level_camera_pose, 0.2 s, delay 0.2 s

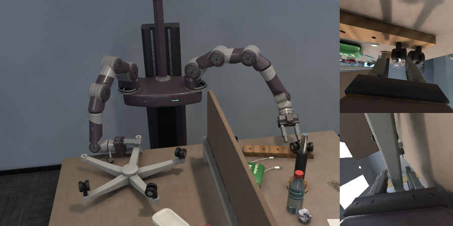R -205 1084 1603, 99 0 -11, 3 98 20, 50. L 544 1061 1579, 6 62 -78, 100 -7 2, 52. Base. Camera 1146, -2 49 87, 100 5 0
R449771651599500489503598520050 L636765645506562422600493502052 B500500500

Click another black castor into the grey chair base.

R450772649599500489502598521050 L635772642501564424600499500052
